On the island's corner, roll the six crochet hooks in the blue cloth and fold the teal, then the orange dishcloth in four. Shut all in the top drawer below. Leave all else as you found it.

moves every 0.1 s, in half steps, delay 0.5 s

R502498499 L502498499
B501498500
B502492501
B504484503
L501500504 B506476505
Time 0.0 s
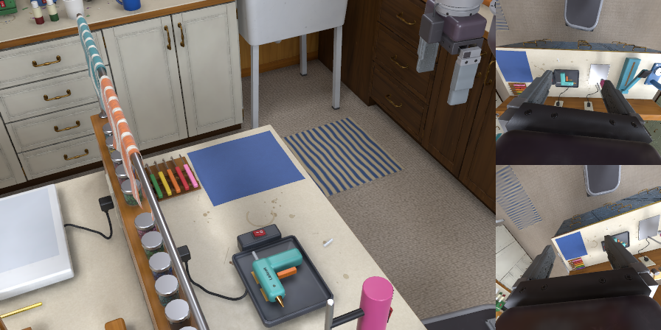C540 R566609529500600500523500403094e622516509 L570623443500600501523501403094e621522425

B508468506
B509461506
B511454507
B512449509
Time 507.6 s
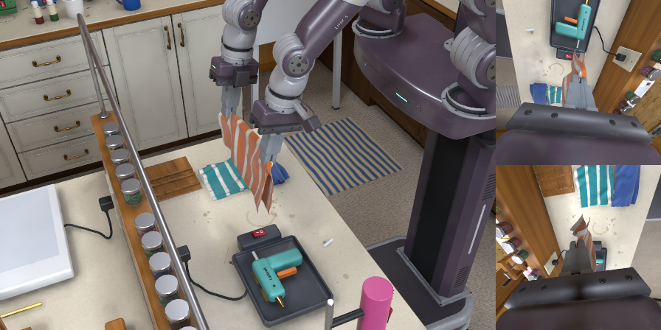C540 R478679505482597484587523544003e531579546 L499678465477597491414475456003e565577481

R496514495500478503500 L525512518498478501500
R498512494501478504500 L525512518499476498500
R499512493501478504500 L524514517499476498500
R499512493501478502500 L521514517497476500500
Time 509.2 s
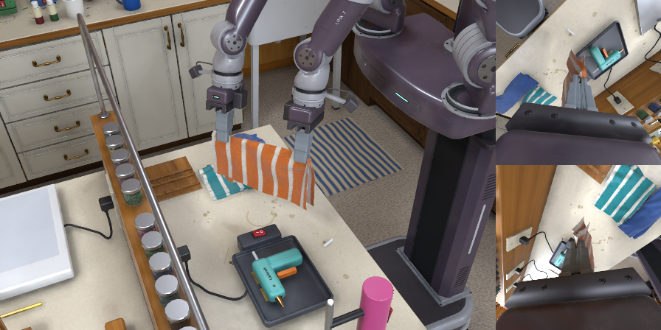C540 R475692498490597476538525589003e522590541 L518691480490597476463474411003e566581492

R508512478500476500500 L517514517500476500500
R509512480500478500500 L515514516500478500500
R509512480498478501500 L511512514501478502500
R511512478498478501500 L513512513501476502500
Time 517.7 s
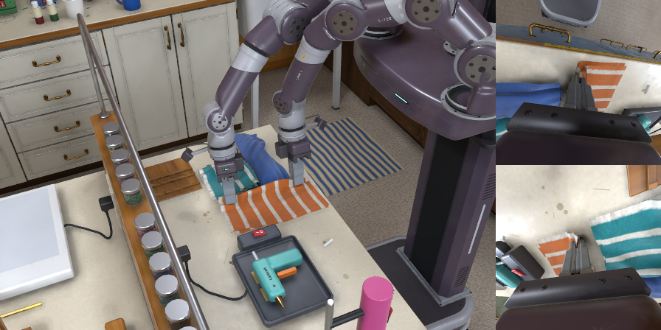C540 R476742501508597479485523596003e514639540 L519742518508597479537478410003e545626517

R502498499
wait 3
R503496500500500500510 L503498497500500500510
R503496500502500499516 L503498497500500500516
hold
R503496497500500500509 L502496499500500500509
hold
R503494500501502502500 L503494500
R503492503 L503492500
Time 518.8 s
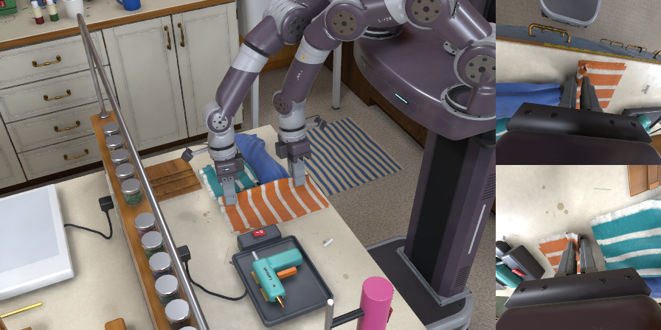C540 R476742501508597479485522596019e514639540 L519742518508597479537477410019e545625517

R501488502 L501490502
R503486503503500500500 L500486503503500500500
R501482504 L499482506
R501478504 L501480504
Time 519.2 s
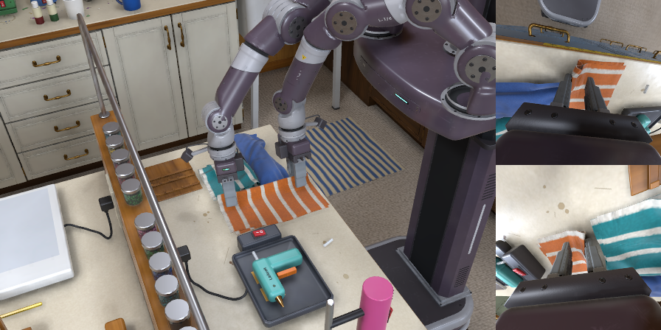C540 R476742500509597479485522596028e514638540 L519742518508597479537477410028e545625517

R499478506 L501478502501500502500
R498476504504500502500 L501476502504502502500
R499476506507500502500 L500474500506504501500
R499472506505502503500 L503474497506506501500
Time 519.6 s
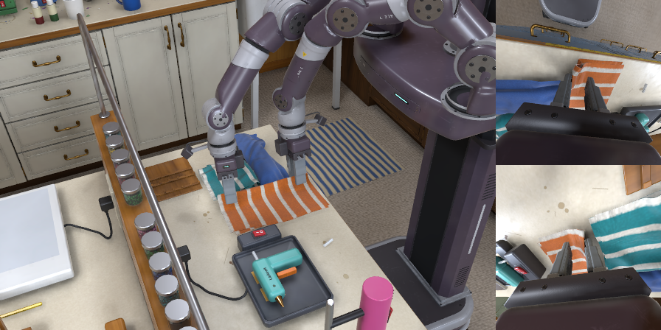C540 R476739501508598480486521597028e514635540 L519739519508598480537479409028e546623516

R501472507505502503500 L503472497505506503500
R499472508505502503500 L503474497505506503500
R499474508507502502503 L503476497506508501503
R499478508506510501500 L502478493504514499500
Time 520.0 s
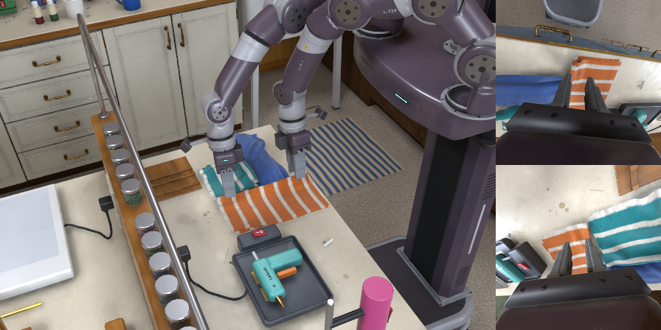C540 R475734502507598483485518597028e515631540 L518734519507598483535481408028e547618515

R499482508503516500500 L504482489503522500500
R503484513503520500500 L505484483503528500500
R504484515504520502504 L505484478504528499504
R505484516506520501500 L507484474504526499500
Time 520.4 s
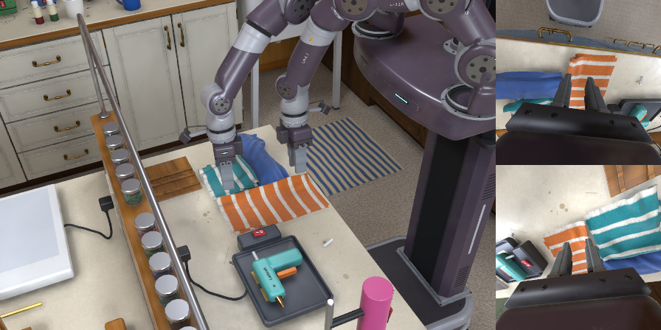C540 R475729504504599487487514598030e516626540 L519729519505599487531486406031e549612513

R505484516504520499500 L505484471503526500500
R508484517503522500500 L505486468503528500500
R508486517503522500505 L504486466503528500505
R509488518504520499500 L505488465503526500500
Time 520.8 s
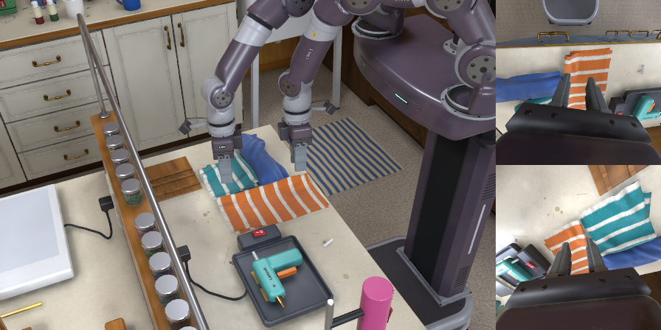C540 R475726506502599488498512599035e516623541 L519725516503599488515488402035e550609511

R511488517506520501500 L504488466503526500500
R513490516504520502500 L502490468502526499500
R513490513503520500504 L501490469502526499504
R514490512503520500500 L500490472503526500500
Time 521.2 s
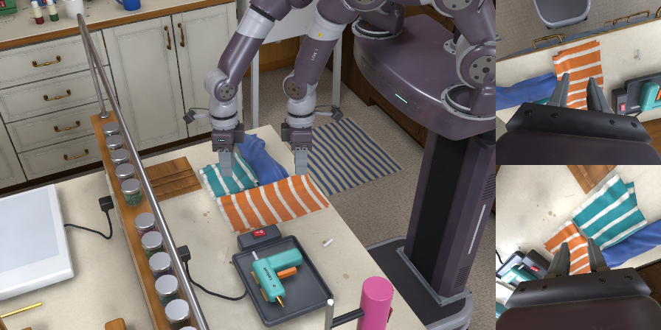C540 R476722510500600491516509598040e518617543 L520722508500600491492491401040e551604505

R514492512504520499500 L500492474504528499500
R513492507503524500500 L498492478502528499500
R517492505502528499500 L495492481502528499500
R518492506502528499500 L493494482502528499500
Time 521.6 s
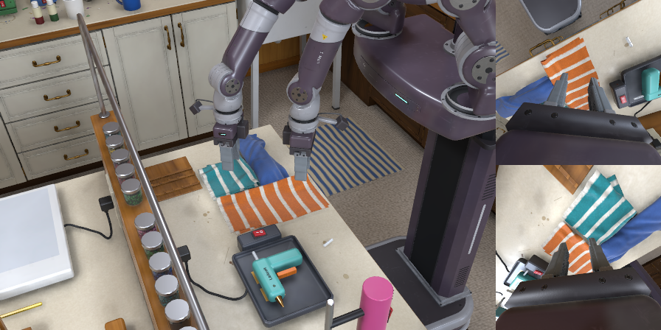C540 R478720514499600493531507595044e520614544 L520720501499600493473493404044e551601500

R521494507503528497500 L493494482502528499500
R521492504503528497500 L491494482502528499500
R522494502503528497500 L489494480502528499500
R524494504502528499500 L488494482502530499500
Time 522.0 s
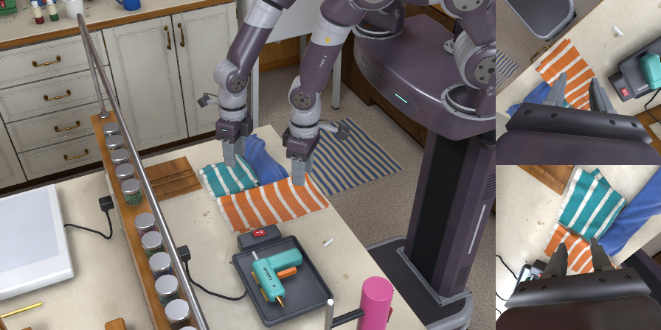C540 R480719515498600496547505588044e522611544 L519719496498600496453495412044e551599495

R524494504502528499500 L486494483502528499500
R527496502502528499500 L486496483502528499500
R527496499502528499500 L485496484502528499500
R527496499502528499500 L483496485502528499500
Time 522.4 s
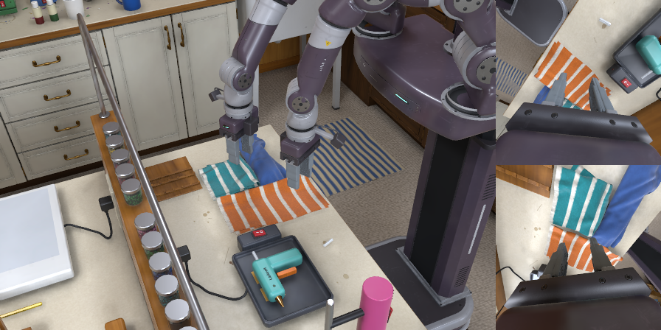C540 R485718516499600498565502576044e524609544 L517718492499600498436497424044e550599492

R526496500503526497500 L483498485502526499500
R518498501500516497500 L491498492500516500500
hold
hold
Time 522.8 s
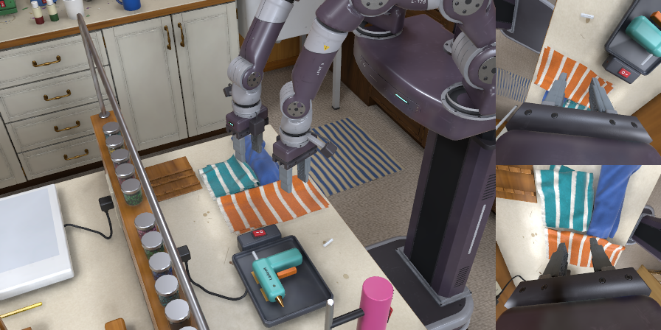C540 R490717517499600499580501561044e526607543 L513717488500600499421499439044e548600489

L503498500500500500500
hold
hold
R506510495500504500500 L495510504500504500500
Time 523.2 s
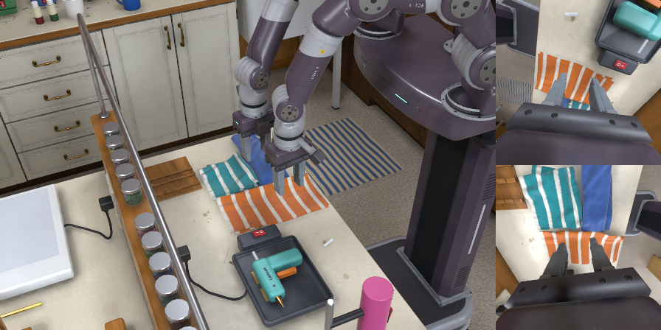C540 R493717517500600500587500550044e528605543 L511717486500600500414500450044e547600487

R512522490497508500500 L491522508501508502500
R514526489496510498500 L489526509501510502500
R512524490496510498503 L491526508501508502500
R510524490496508498500 L492524506501508502500
R511524491496508498500 L495524507503510500503
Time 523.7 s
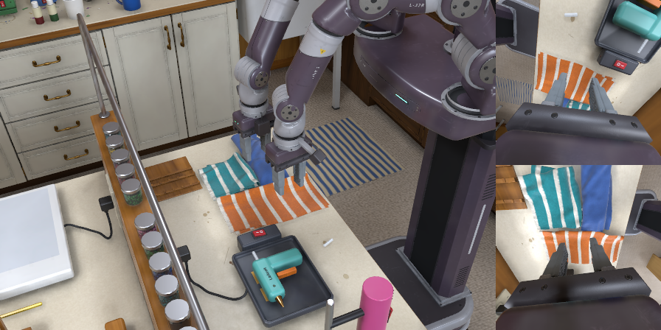C540 R493717516500600500587500550044e527606543 L511717486500600500413500450044e547601487

R509524492494510499500 L495524507503510500500
R507524492494508499500 L497524505503508503500
R505524493497506500500 L499524506
R506522495 L501522504500502500500
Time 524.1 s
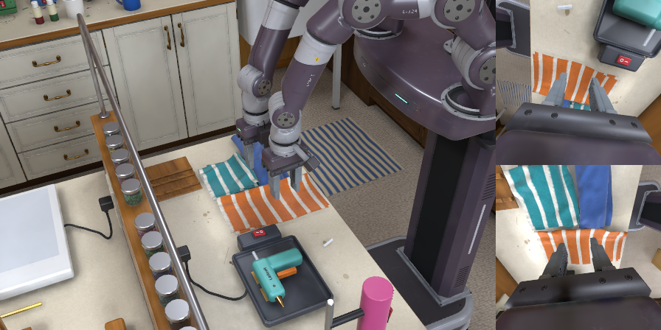C540 R496723514502600497590500543047e527610541 L508723488500600501410500456044e544607488

R503522495500500500500 L501522504
R503524495 L499522506
R505524496 L500522503
R503520497 L501522502
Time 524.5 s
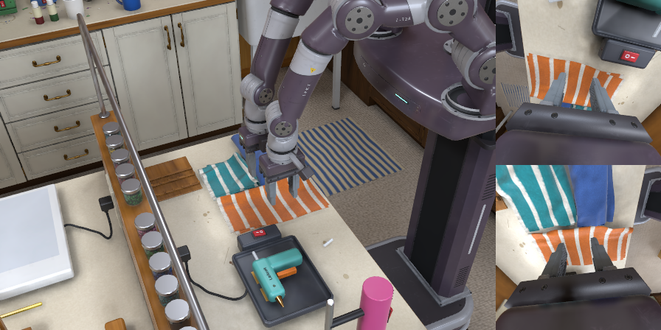C540 R497728512502600494592500538047e526613540 L507728489499600502408500462047e542610488

R504518499 L501520502
R502516499 L503518503
R502516499 L501514502
R500514500 L501512502
